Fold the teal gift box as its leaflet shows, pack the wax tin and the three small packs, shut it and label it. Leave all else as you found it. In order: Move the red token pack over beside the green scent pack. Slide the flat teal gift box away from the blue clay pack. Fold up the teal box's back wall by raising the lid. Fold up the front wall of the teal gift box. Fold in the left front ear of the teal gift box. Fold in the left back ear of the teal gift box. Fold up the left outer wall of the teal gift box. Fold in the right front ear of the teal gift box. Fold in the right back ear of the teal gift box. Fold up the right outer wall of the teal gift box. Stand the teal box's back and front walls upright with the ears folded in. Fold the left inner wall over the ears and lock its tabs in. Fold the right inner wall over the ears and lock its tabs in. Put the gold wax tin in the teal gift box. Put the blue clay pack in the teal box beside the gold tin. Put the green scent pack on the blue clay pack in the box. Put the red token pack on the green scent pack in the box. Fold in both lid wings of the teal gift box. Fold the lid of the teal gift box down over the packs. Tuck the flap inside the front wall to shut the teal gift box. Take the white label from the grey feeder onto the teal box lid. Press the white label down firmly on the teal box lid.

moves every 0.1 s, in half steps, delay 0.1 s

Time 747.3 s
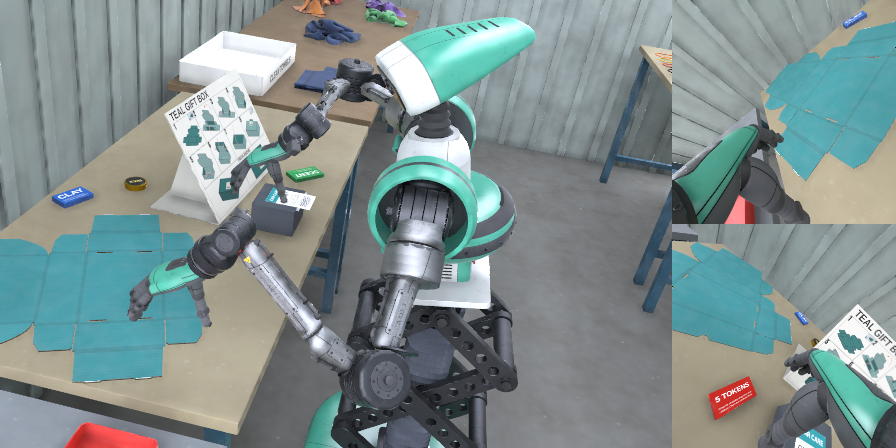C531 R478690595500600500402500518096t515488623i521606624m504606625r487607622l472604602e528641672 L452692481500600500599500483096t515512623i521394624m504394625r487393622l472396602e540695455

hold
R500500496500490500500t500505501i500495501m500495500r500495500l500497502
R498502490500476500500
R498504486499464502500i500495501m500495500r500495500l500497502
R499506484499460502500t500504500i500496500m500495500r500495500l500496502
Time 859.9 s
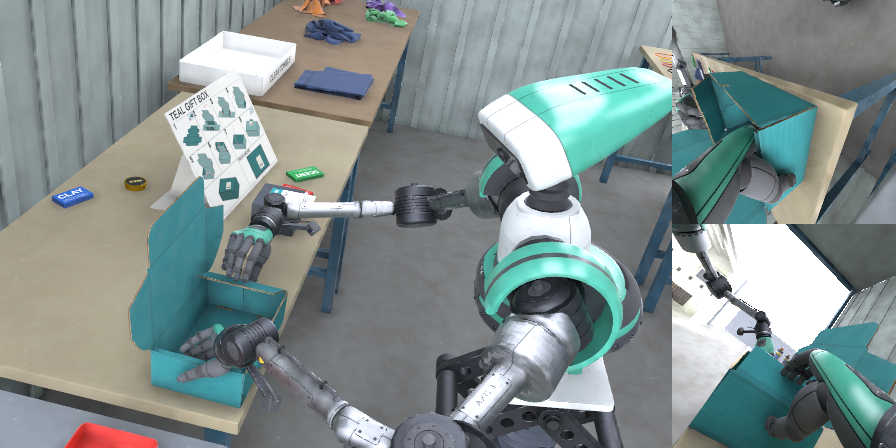C531 R480704526482568428485426434058t515511624i521583625m504586625r488584621l473584611e569685592 L461714468421561504469465412004t516466624i522444625m504450621r488447622l472446610e549668389

R491508487533506505500t500501500i500495500m500495500r500495500l499502499
R489508486535506506500i500495500m500495500r500495500l499503498
R489510486535506506500t499500500i500495500m500495500r500495500l499504498
R489510486537506507500i500495500m500495500r500495500l499508498
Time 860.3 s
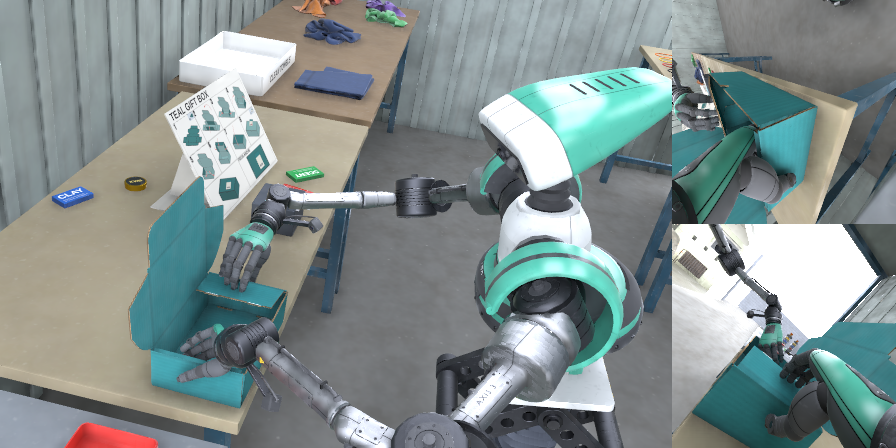C531 R478706524477582447484443419054t516510624i521579625m504579625r488578621l473582611e568680595 L461714468421561504469465412004t516466624i522444625m504450621r488447622l472446610e549668390

R491510487536506508500i500501500m500495500r500495500
R492512489535504510500m500495500r500496500e487462509
R492512494535502510500m500495500r500496500e487462509
R493512497536502513500t499509500i500495500m500499500
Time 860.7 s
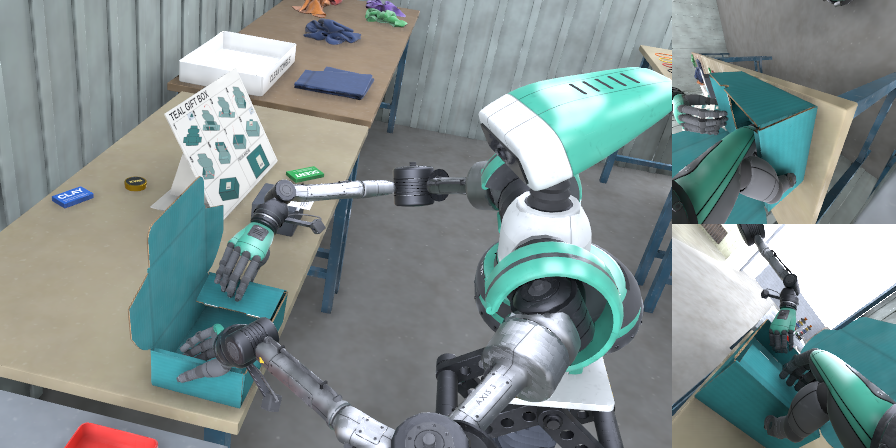C531 R477708523471591470485464408053t516509624i521579625m504574625r488572621l472590609e566673598 L461714468421561504469465412004t516466624i522444625m504450621r488447622l472446610e549667390

R493514497536502513500t499510500
R494512499535502515500i500494500m500499500 Li498514494m501503498
R494512499535500515500t499508499i500494499m500498499r500499500
R493512501534498516500r500498500
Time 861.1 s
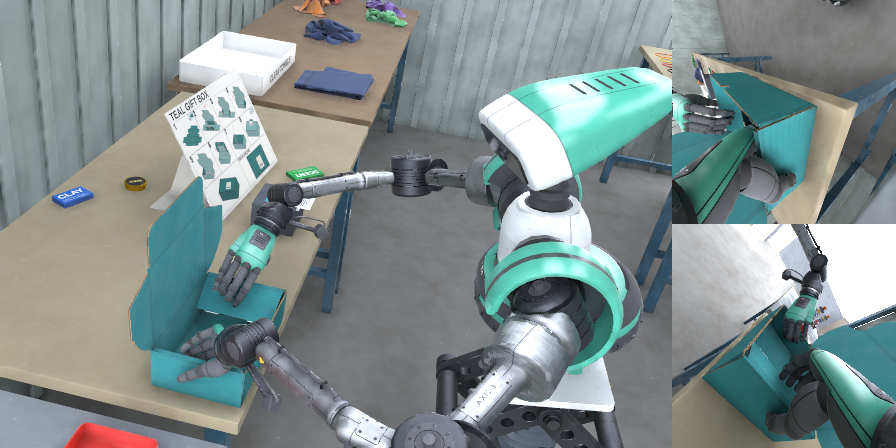C531 R476710524461592493486486402045t517514624i521576626m504573625r488571621l472590609e563668598 L461714468421561504469465412004t516466624i522444625m504449621r488447622l472446610e549668390

R493512501532496516500t498507499i500494499m500498499r500497500
R494512504532496517500m500498500
R496514505532494517500
R495512506529494518500t499507499i499495499m500498500r500499500
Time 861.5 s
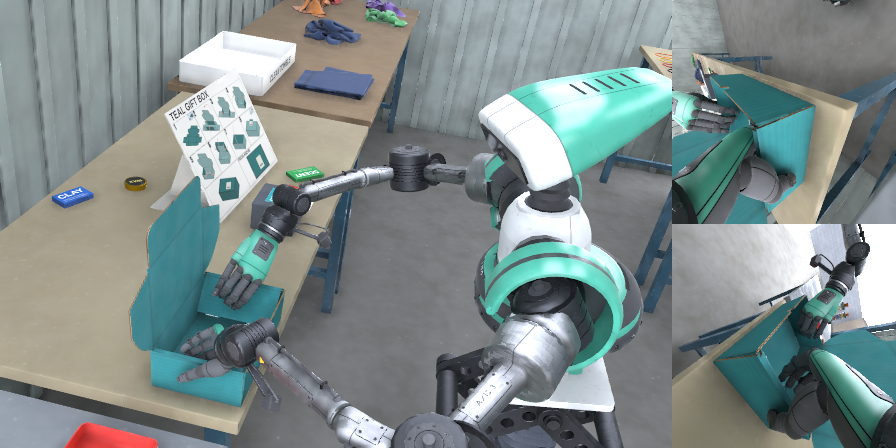C531 R475711525451587509489504401039t516518624i521573625m504571624r488568621l472590609e562665598 L461714468421561504469465412004t516466624i522444625m504449621r488447622l472446610e549668390

R495512506529492518500t500507500i499494500m500498500r500498500
R494514508526492519500i500494500m500498500
R494512508525490521500t500506500i500492499m500497500r500498500
R495514511523490522500t500508499i500492499m500496500r500497500e502494505
